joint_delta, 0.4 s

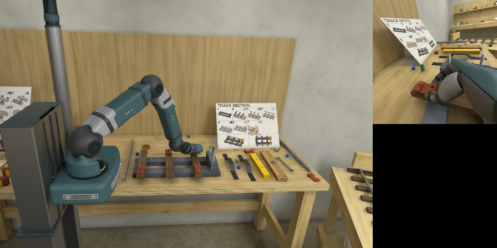R joints -45 58 101 -36 62, 507 495 68, 0 74 -67, 100 0 -1, 14, tips 16 27 124, 15 67 125, 7 45 63. Torso joints 703. Base. Camera 321 -861 781, 9 92 -37, 100 -8 4

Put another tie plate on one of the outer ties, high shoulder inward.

R500503498499500486t503528489i505473489m500500501
